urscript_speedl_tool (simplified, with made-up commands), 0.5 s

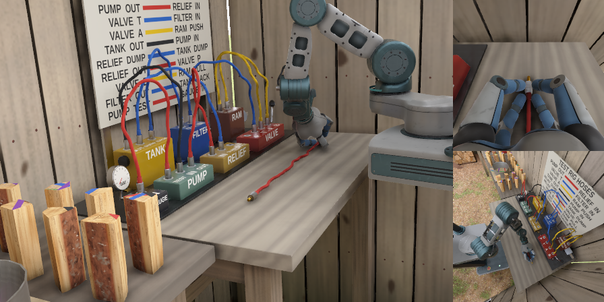R 278 419 1668, 37 62 70, 42 56 -72, 24, tips 0 -21 157, 22 0 157, 0 22 158, -21 0 158. Base. Camera 445, -2 26 97, 100 7 0

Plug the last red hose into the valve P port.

speedl(in_tool([-0.008, 0.006, 0.008, 0.00, 0.00, 0.00]), a=5)
rq_move(234)
set_thumb([0.000, 0.018, 0.000])
set_index([-0.013, 0.000, 0.000])
set_middle([0.000, -0.001, 0.000])
set_ring([0.002, 0.000, -0.002])
set_base([0.000, 0.000, 0.000])
